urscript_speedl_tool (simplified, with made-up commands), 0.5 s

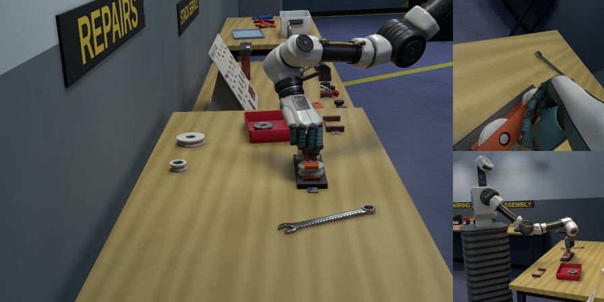R 168 488 1333, 0 100 0, 34 0 -94, 7, tips 17 30 107, 18 60 108, 6 44 74, -10 40 66, -21 39 59. Base. Camera 534, -1 33 94, 100 4 0

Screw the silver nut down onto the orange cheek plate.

speedl(in_tool([0.002, -0.006, 0.001, 0.01, 0.00, 1.81]), a=5)
rq_move(255)
set_thumb([0.003, 0.024, -0.007])
set_index([0.004, -0.021, -0.010])
set_middle([0.000, 0.000, -0.011])
set_ring([0.000, 0.000, -0.011])
set_little([0.001, 0.002, -0.007])
set_base([0.000, 0.000, 0.000])
